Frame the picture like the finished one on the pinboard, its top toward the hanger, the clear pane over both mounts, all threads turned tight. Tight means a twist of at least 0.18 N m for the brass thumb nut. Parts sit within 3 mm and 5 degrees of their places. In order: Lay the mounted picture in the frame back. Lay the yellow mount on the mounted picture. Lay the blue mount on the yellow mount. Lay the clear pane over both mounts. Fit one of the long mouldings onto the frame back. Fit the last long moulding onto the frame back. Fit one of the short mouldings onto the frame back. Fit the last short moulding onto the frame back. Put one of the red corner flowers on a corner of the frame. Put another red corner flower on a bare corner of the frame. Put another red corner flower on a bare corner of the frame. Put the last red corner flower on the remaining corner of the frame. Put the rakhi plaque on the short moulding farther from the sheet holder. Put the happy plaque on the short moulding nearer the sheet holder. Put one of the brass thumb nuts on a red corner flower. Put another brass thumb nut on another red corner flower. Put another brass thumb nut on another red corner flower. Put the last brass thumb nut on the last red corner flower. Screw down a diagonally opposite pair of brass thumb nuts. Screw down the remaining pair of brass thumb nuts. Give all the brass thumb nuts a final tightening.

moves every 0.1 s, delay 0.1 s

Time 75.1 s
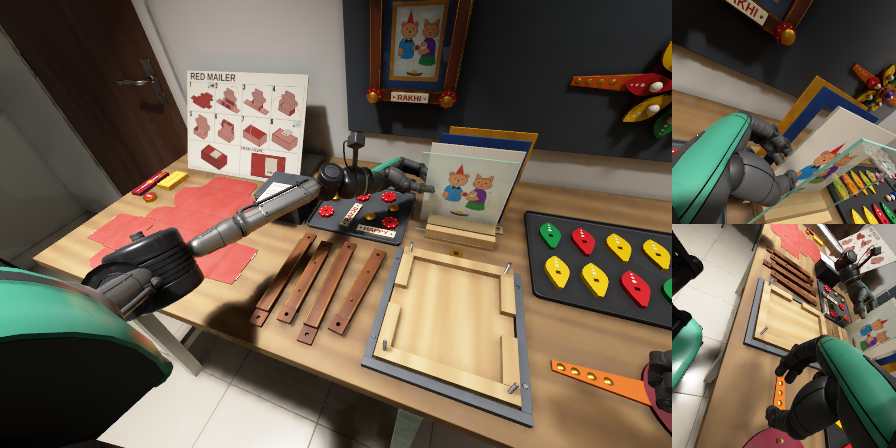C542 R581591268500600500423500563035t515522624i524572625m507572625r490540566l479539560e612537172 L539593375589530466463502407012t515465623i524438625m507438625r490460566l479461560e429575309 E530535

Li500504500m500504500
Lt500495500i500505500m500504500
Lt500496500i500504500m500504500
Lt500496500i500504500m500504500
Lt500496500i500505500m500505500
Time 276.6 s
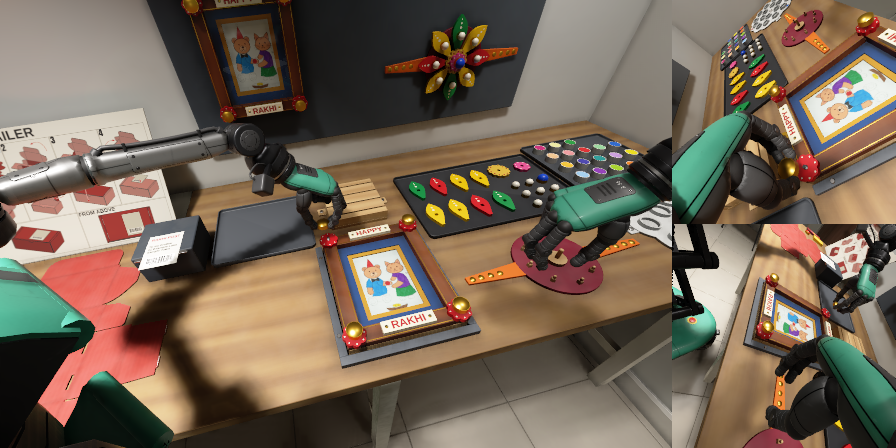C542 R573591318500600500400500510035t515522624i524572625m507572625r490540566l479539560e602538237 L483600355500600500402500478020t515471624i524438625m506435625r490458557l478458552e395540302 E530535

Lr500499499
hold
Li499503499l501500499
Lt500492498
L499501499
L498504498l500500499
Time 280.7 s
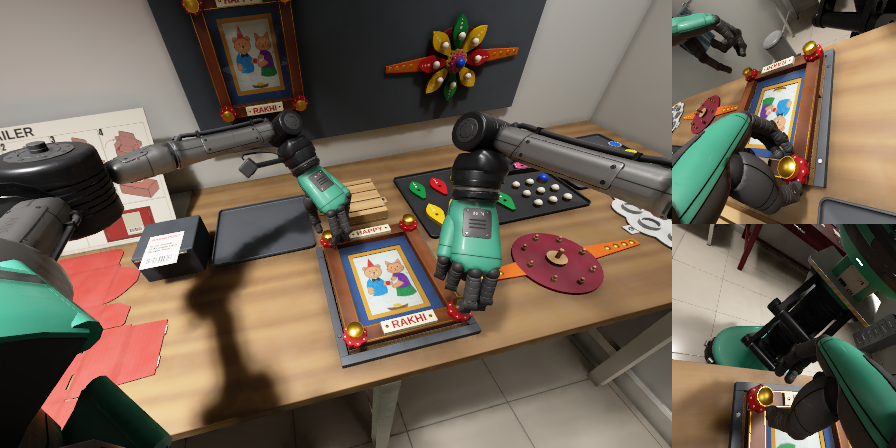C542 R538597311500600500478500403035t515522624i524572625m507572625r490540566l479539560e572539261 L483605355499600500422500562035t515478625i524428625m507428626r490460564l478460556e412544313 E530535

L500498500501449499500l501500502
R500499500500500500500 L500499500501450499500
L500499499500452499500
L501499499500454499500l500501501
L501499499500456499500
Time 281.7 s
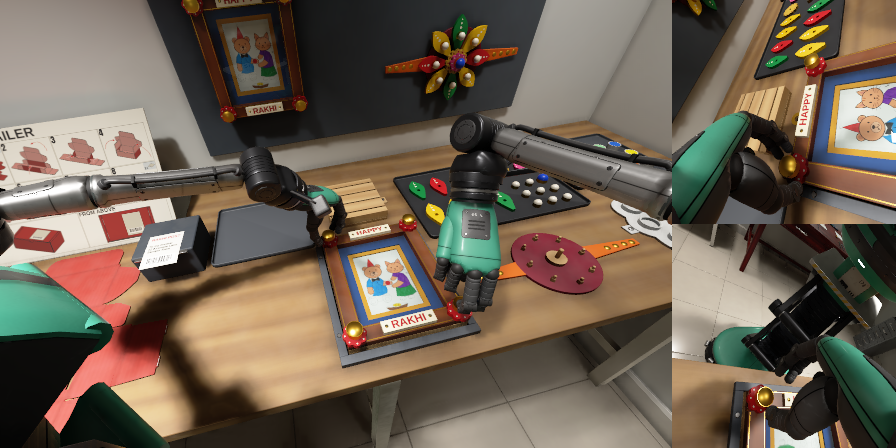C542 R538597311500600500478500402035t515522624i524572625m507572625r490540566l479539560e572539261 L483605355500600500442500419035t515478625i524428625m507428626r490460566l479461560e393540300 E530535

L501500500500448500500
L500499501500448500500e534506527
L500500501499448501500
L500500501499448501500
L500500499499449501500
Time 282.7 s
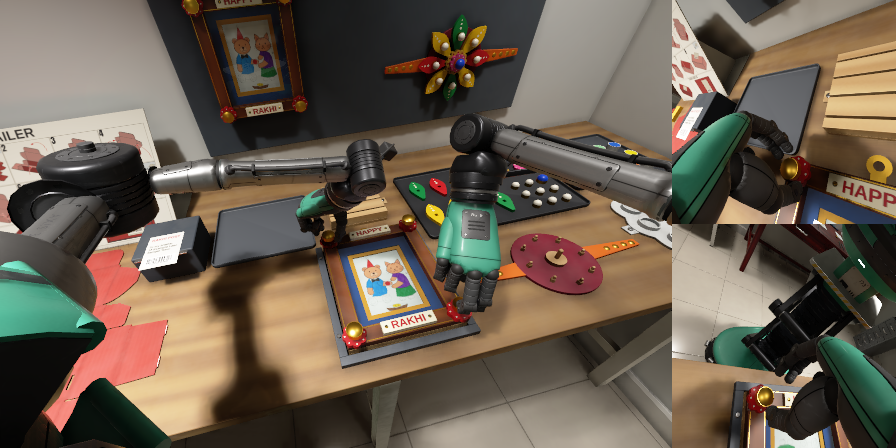C542 R538597311500600500478500402035t515522624i524572625m507572625r490540566l479539560e572539261 L483605355501600501583500445035t515478625i524428625m507428626r490460566l479461560e423547318 E530535

L500499499500499500500
hold
hold
R500505500 L500500500
R500514500
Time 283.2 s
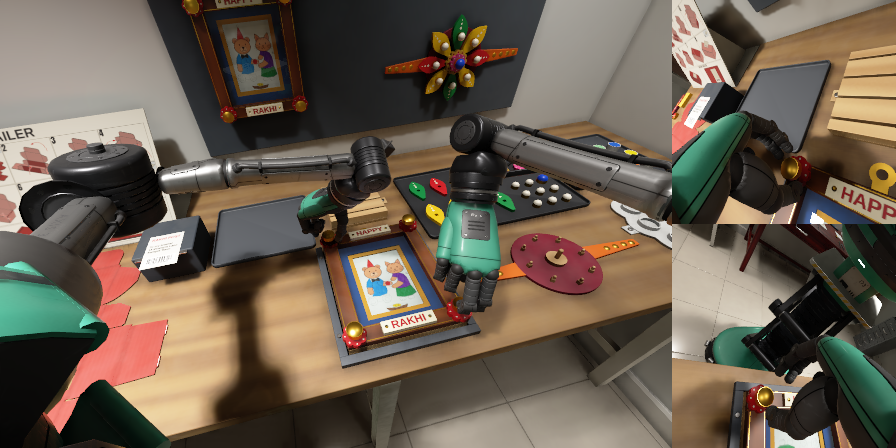C542 R538597311500600500478500402035t515522624i524572625m507572625r490540566l479539560e572539261 L483605355500600501587500450035t515478625i524428625m507428626r490460566l479461560e425548319 E530535

R500521500 L500500501500499500500
R500522500 L500500500
R500516500
R500508500
hold
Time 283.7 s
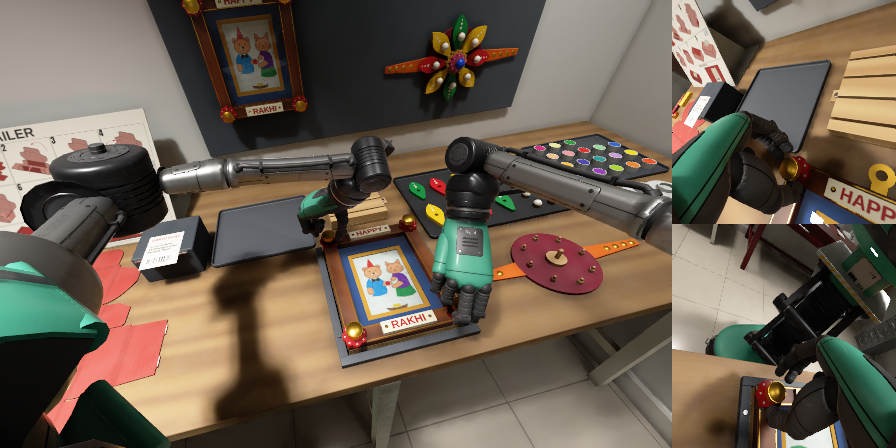C542 R538605311499600500478500402035t515522624i524572625m507572625r490540566l479539560e571544262 L483605355500600501587500451035t515478625i524428625m507428626r490460566l479461560e425548319 E530535

hold
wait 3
R501499499
hold
hold
hold
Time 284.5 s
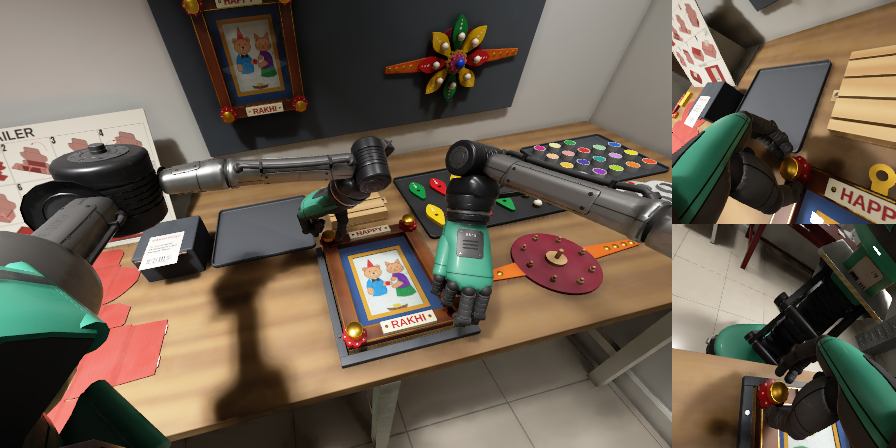C542 R538606311500600500478500402035t515522624i524572625m507572625r490540566l479539560e571544262 L483605355500600501587500451035t515478625i524428625m507428626r490460566l479461560e425548319 E530535

R500500500500501500500t500503500i500497500m500496500 L500500500500501500500t500496500i500503500m499504500
R499500500500502500500t500504500i500495500m500495500 L500500500500503500500t500494500i500505500m499506500
R500500500500503500500t500504500i500495500m500495500 L500499500500503500500m500506500
R500500500500504500500t500504500i500495500m500495500 L500499500500503500500t499495500i500505500m500506500
Ri500495500m500495500 L500499500500503500500t499500500i500505500m500506500
R500499500500503500500t500503500i500495500m500495500 L500500500500503500500i500505500m500506500
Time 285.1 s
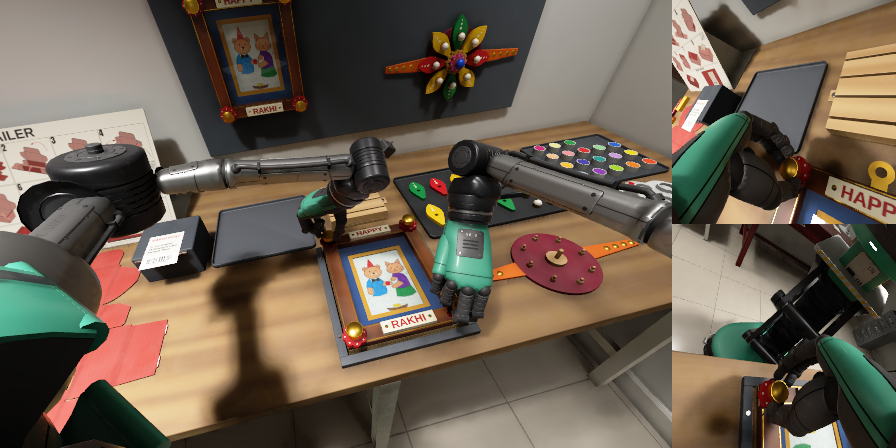C542 R538606311500600500474500404024t515527624i524566625m507565626r490540566l479539560e571544261 L483605355500600501585500447023t515473625i524434625m506436626r490460566l479461560e424547318 E530535

R499499500500503500500t500503500i500495500m500500499 L500500500500503500500i500505500m500501499
R500500500500503500500t500504500i500499500m500500499 L500500500500503500500i500505500
R500500500500503500500t500505499i499497499m500495498 L500500499500503500500t500497499i500501500m500503499
R500500500500505500500t501513496i498492497m499490497r500501498l500500498 L500500499500505500500t501487497i499504498m500508498r500500499l500499499
R499500500500517500500t502518494i498489496m499488496r500500497e511499495 L500500499500517500500t502478494i498508497m499512496r500500497l501500497
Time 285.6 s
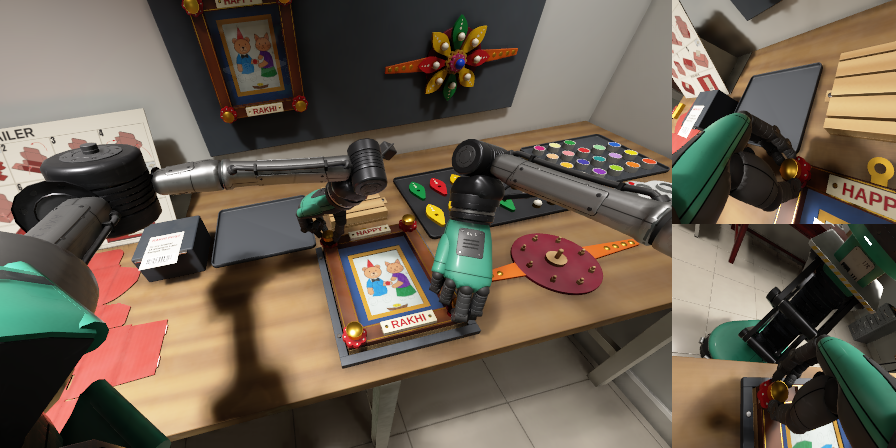C542 R538606311500600500469500405020t515529624i524564626m507564625r490540566l479539560e572545261 L483605355500600501582500443021t515474625i524438626m506438626r490460566l479461560e423547318 E530535

R499500500500531500500r500500497l500500497 L500499500500531500500t501478493i498510496l501499497
R500499500500546500500t502519494i498489497r500500497 L500499500500546500500m499512495r500500497e465489486
R500499500501556500500t502520493i498489496m500490496r500500497l501500498 L500500500500556500500t500477492i498512496m500513494r500500497l501500498
R500499500501561500500t502521493i498488496r500500497l501501498e549501463 L500499500500561500500t500474491i498512496m500514494l500500498
R500499500500562501500t502523491i497487495m500488495r500500497l501501498 L500499499500562500500t500472489i498513495m500515493r500500497l500500498
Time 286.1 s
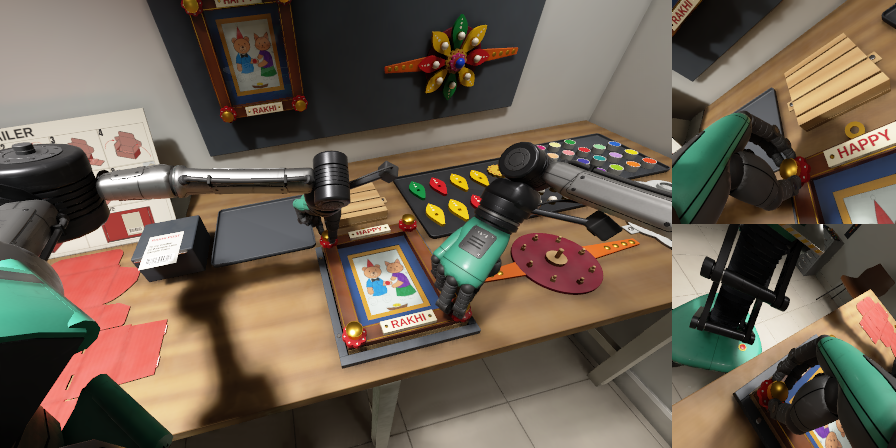C542 R538606311501600500416501446017t516530624i524562625m506562625r490540561l479539556e584546254 L484605355500600500528500404018t517471624i524439625m506439626r490460561l479461556e410544313 E530535

R500499501500560501500t502526490i497486495l500500498e540493460 L500500499500560499500r500500497l500500498
R500499501501557501500r500501497l500500498 L500500499500558499500l500499498
R499499501501552500500l500500498e525482469 L500499499500552499500t500473490r499499498l500499498
R499499501501547501500 L500499500500547499500
R499499501500543501500 L500499500500543498500
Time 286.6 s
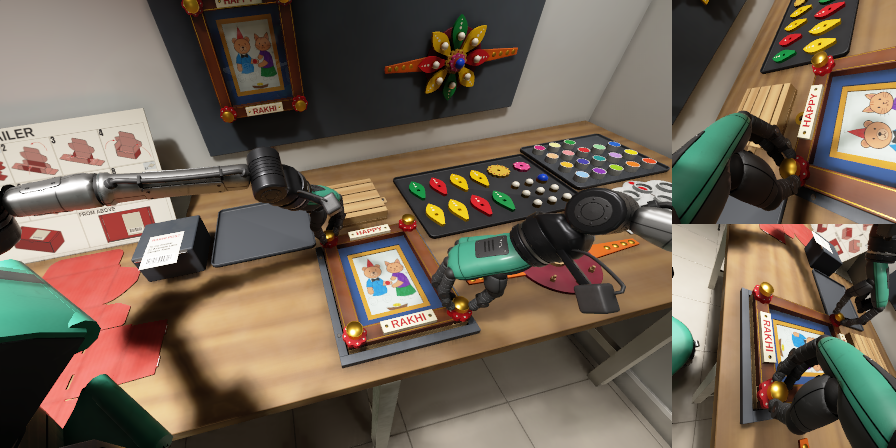C542 R538606311501600500408501539017t515530624i524562625m506562625r491541557l479540552e603542236 L484605355498600500436499423017t516471624i524440625m506438626r490459558l479459552e394540301 E530535

R499499501500540501500r499501499l500501499e505473492 L500499500500540498500r500499499l500499499
R499499501500538501500e502478496 L500499500500538499500
R499499501500538500500 L500500500500538500500
R500499501500538500500t504526490i498487496r500502499l500501499 L500500500500539500500r500499499
R500499501500542500500 L500499500500542500500
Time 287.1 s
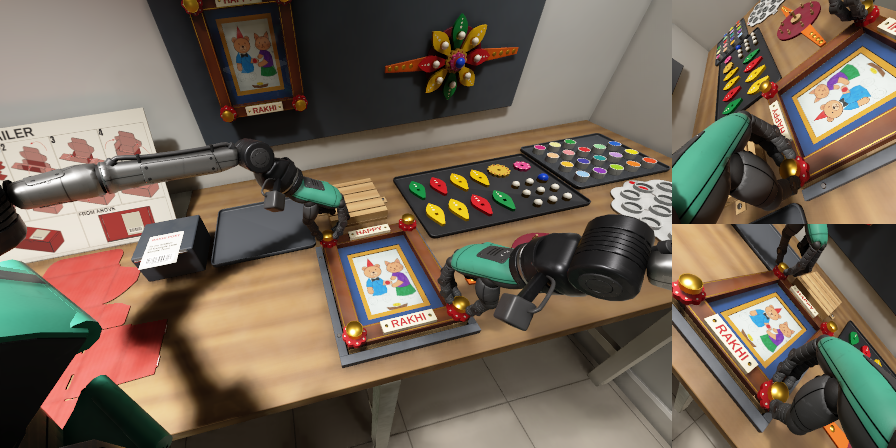C542 R538606311500600499452500588017t514530624i524561625m506562625r490542556l479541551e606532231 L484605355500600500402500480017t516471624i524440625m506439626r490458557l478458551e395540301 E530535

R500499501500549500500 L500500500500548500500e527504522
R500500502500555499500 L500500500500554500500
R500499502500559499500 L500499499500559500500
R501499502500562499500e468512539 L500500499499562500500e551506528
R501499501500563499500 L500500499499563501500
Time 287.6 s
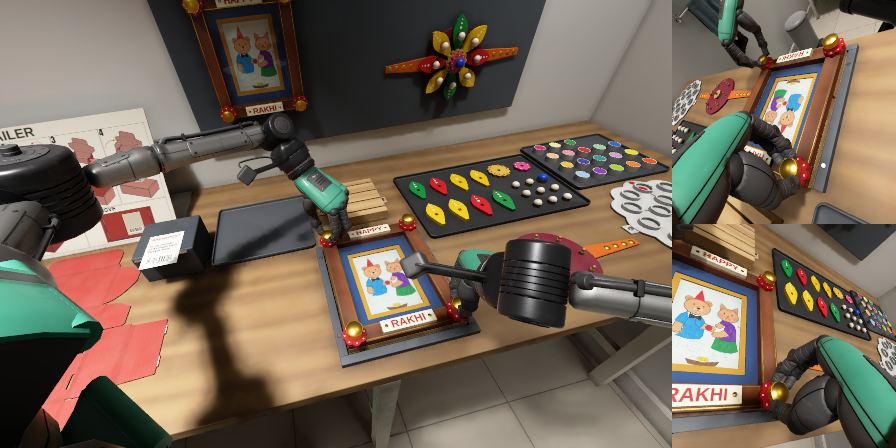C542 R538606311499600500537501593017t513530624i525561625m506562625r490543556l478542551e601537239 L484605354501600501422500563017t516471624i524440625m506439626r490458556l478458551e409543312 E530535

R501499501499563499500t506526490i497488495e459515538 L500499499500563501500
R500499500499562499500e457513534 L500499499500562501500
R500499499499560499500e458497530 L500499499500559501500
R500499498499554499500e463487524 L500499499500553501500
R500499499499543500500e470485518 L500499499501543501500
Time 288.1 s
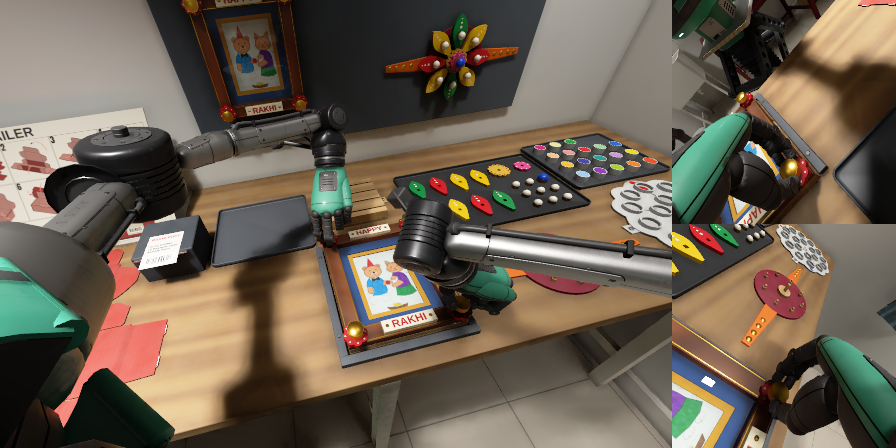C542 R538606311499600501600500507017t514530624i525561625m506562625r490543556l478542551e579539258 L483605354502600499523500597017t516471624i524440625m506439626r490458556l478458551e435544321 E530535

R499499499499525500500 L500499499501526502500
R500499499499510500500
hold
hold
R501499500499501500500t504517495i498491497m499492497 L500499499500501501500t499481494i498508497m500510496
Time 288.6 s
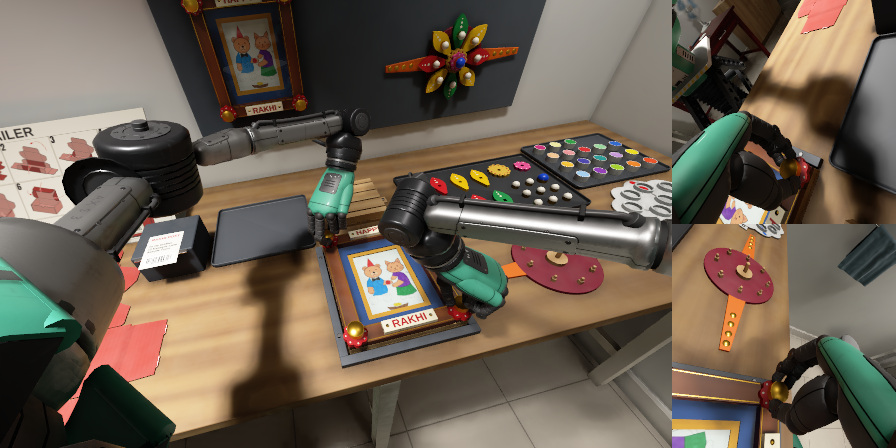C542 R538606311500600500599500485017t515530624i525562625m506562625r490543556l478542551e575538260 L483605354501600499544500590017t516471624i524440625m506439626r490458556l478458551e438543322 E530535

R502499501500502500500t501504499i499498499m500498499 L500500499500502501500t500496499i500502499m500502499
R502499501500501500500t500499500i500501500m500501500 L500500499501501501500t500501500i500499500m500499500
R501499501500497500500t500499500i500502500m501502500 L500500499501497501500t500501500i500499500m500498500
R501499501500485500500t501499500i500502500m500502500 L500500500501484500500t500501500i500498500m500498500
R500499501500471500500t501499500i500503500m500502500e513486493 L500500500500471500500t500501500i500497500m500497500e489501499
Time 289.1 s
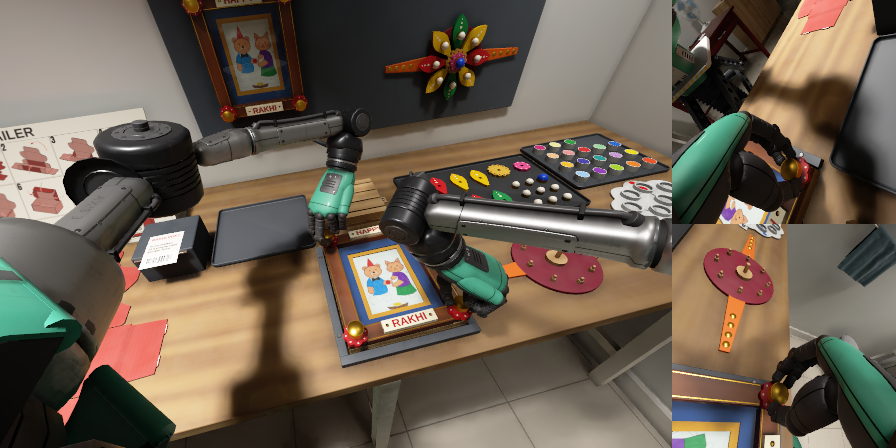C542 R539606312500600500599500487022t514527624i525563625m506564626r490543556l478542551e574538260 L483605354500600500542500591022t516475625i524438625m506437626r490458556l478458551e438543322 E530535

R500500500500457500500t501495500i500507500m500507500r500499502l500499501 L500500500500456500500t499505500i500493500m500492500r500501502l500501501
R500500500500447500500t500494500i500507500m500507500r500496503l501498505e529479481 L500499500500447500500t499505500i499491501m500492500r500503503l500502504
R500499499500442500500t500495500r500499505l500499504 L500500500500442500500t499503500r500501506l500501503
R500498499500440500500t500499500i499503500r500499504l501498504e536481470 L500499500500440500500r500501504l501501506
R499500499500440500500r500500506l500499504 L500500500500440500500r500500503e448497480
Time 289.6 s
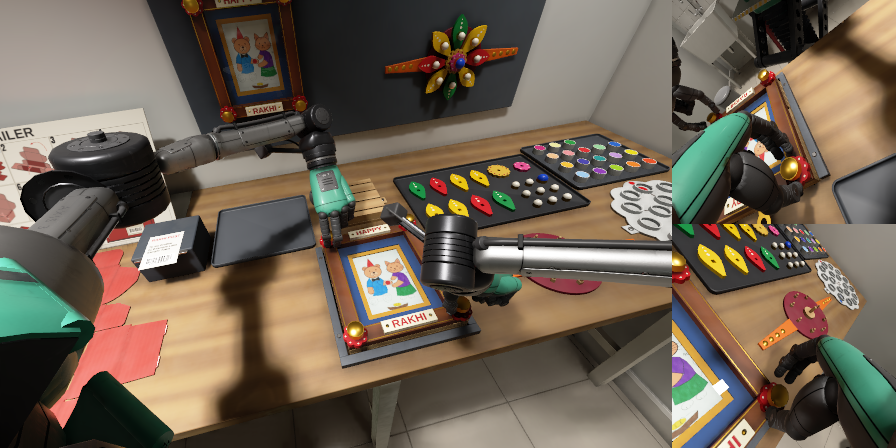C542 R539606312500600500577500564036t515521624i525571625m506572625r490541560l478540555e586530253 L484605355499600500463500593036t516479625i524428626m506428626r490460561l478460555e427545319 E530535

R499500500500440500500l501499504 L499499500500440499500r500500502l501501504
R499499500500441501500r500500504l500500503e529491465 L500499500500440499500r500500502
R500499499500442501500 L499499500501441499500r500500502
R500499499500449501500e514488478 L500499500501449499500r500500502
R501500499500457501500e503483490 L500500499501457499500r500500502
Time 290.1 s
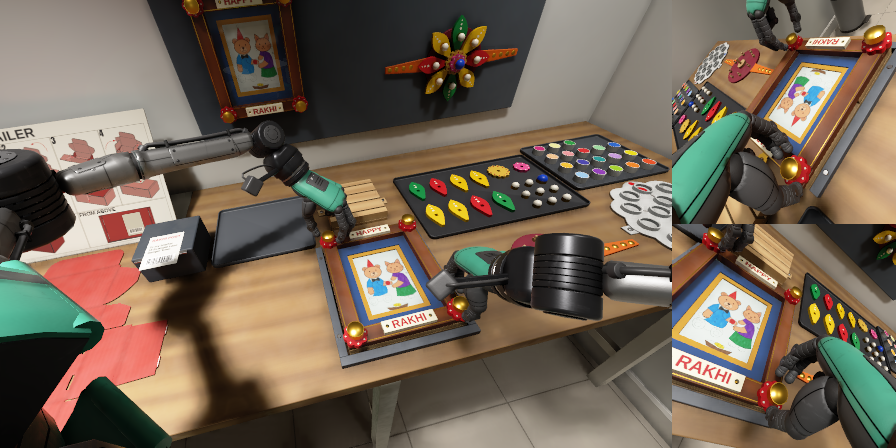C542 R538606312501600499486501599036t515521624i524572625m506572625r490540566l478539559e600524237 L484605355499600500401499517036t515479625i524428626m506428626r490460564l479461559e403542308 E530535

R501500501500463501500e496479498 L500500500500463499500
R501499503501468501500 L500499500500467499500
R500498503501471501500e507520497 L500498500500470500500
R500500500500469501500e515549493 L500501499500469500500
R501500499500465500500 L500500500500465500500
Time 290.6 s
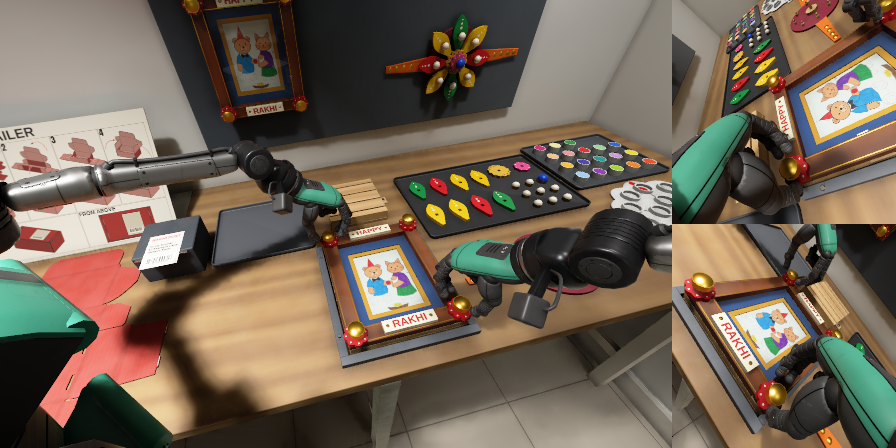C542 R538606312500600500434500575036t515521624i524572625m506572625r490540566l478539559e602520235 L484605355500600500409500458036t515479625i524428626m506428626r490460566l479461559e394540301 E530535

R502500499500460500500 L501500500500461500500
R500500500500456500500 L499500500500456501500
R499500499500452500500 L499499501500452500500
R499500500500446500500 L500499501501446500500e520504519
R500500500500442500500 L500500501500442500500
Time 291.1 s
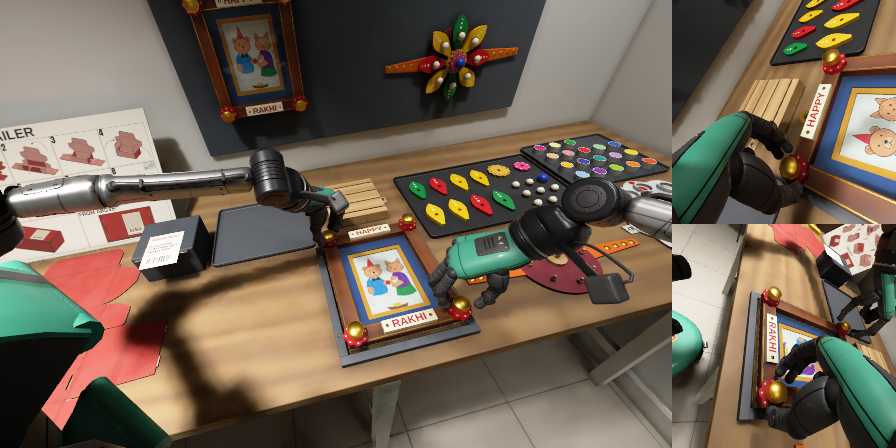C542 R538606311500600500401500511036t515521624i524572625m506572625r490540566l478539559e601540238 L484605355500600500460500408036t515479625i524428626m506428626r490460566l479461559e394541301 E530535

R500500500500440500500e459506540 L500499501500440501500
R500500499500440500500 L499500501500440501500e546507531
R500500499500441499500e453494535 L500499500500441501500
R500500500500445499500 L500499499500444501500
R501500500501450498500e461492522 L500500498499450501500
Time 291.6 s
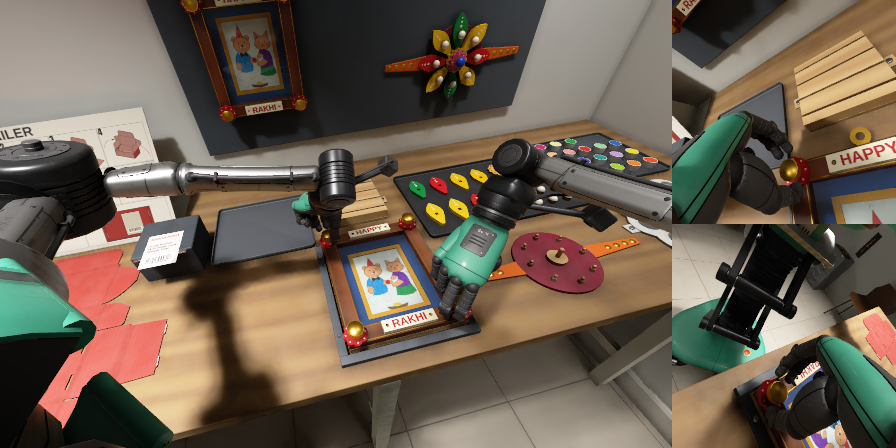C542 R538605311498600500437499422036t515521624i524572625m506572625r490540566l478539559e582543256 L483605355501600501556500417036t515479625i524428626m506428626r490460566l479461559e412543314 E530535

R501499500501461498500 L500500498499461501500
R502499500501478498500 L500499499499478501500
R501500500500492499500
R501500500
R500500500500500499500
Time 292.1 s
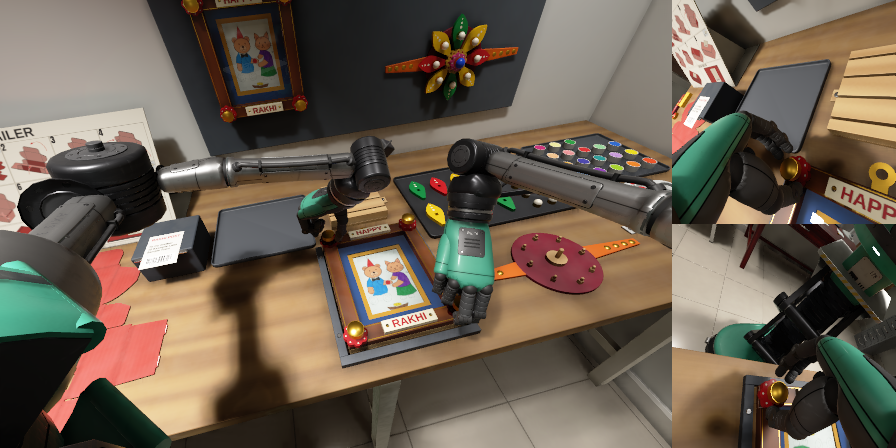C542 R538606311499600500478500402036t515521624i524572625m506572625r490540566l478539559e570541262 L483605355500600500587500450036t515479625i524428626m506428626r490460566l479461559e425547319 E530535

Rt500502500i500499500m500498500 Lt500497500i500503500m500503500
R500500500500501499500t500505500i500496500m500495500 L500500500500501500500t500494500i500507500m500506500
R500499499500502499500m500495500 L500500500500502500500m500506500
R499499499500503500500t500504500i500496500m500495500 L500499500500503500500t500495500i500507500m500506500
R499499499500503500500t500504500i500496500m500495500 L500499499500503500500t500499500i500507500m500506500
